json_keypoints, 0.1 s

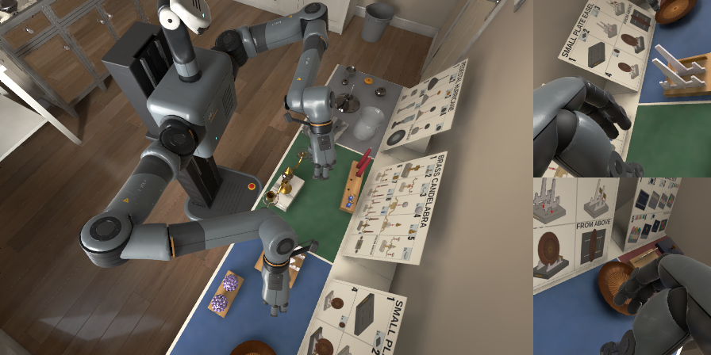R 480 -469 221, 0 0 -100, 22 -97 0, 44, tips 17 17 124, 26 77 125, 6 77 125, -13 40 67. L 483 -87 283, 3 5 -100, -50 86 2, 39, tips 17 -19 124, 26 -74 125, 6 -75 125, -13 -40 66. Base. Camera 459 -513 996, -14 43 -89, 95 31 0
{"right": {"points": [479.8, -468.7, 341.4, 473.2, -437.7, 221.3, 487.4, -500.1, 221.5], "thumb": [16.7, 16.7, 123.6], "index": [26.3, 76.9, 124.7], "middle": [5.6, 77.3, 124.5], "ring": [-13.1, 40.2, 67.2]}, "left": {"points": [479.4, -92.7, 402.5, 468.5, -61.7, 283.4, 498.1, -112.6, 282.0], "thumb": [17.1, -19.0, 123.8], "index": [26.0, -74.2, 125.1], "middle": [5.6, -74.5, 124.9], "ring": [-13.1, -40.0, 66.3]}, "base": [0.0, 0.0, 0.000]}

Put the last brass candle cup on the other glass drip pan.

{"right": {"points": [462.9, -491.9, 342.2, 460.6, -460.8, 222.0, 464.4, -524.7, 222.4], "thumb": [16.7, 16.8, 123.7], "index": [26.2, 77.6, 124.5], "middle": [5.6, 77.1, 123.8], "ring": [-13.1, 40.3, 67.4]}, "left": {"points": [479.4, -92.7, 402.5, 468.3, -61.5, 283.4, 498.2, -112.8, 282.0], "thumb": [17.0, -19.1, 123.8], "index": [26.3, -74.2, 125.0], "ring": [-13.3, -40.0, 66.4]}, "base": [0.1, 0.0, 0.000]}
